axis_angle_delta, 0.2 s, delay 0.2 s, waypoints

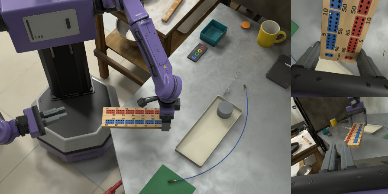R 513 -16 194, -16 98 -6, 98 15 -13, 13. L 569 338 113, 0 0 -100, -97 25 0, 80. Camera 1282 78 1485, -51 13 -85, 24 97 1

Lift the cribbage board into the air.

right position: 4.1 9.5 -1.1; rotation: 0.15 -0.34 -0.93 11.9
left position: 3.8 -1.5 1.2; rotation: -0.02 -0.02 -1.00 21.2; gripper: 6.9
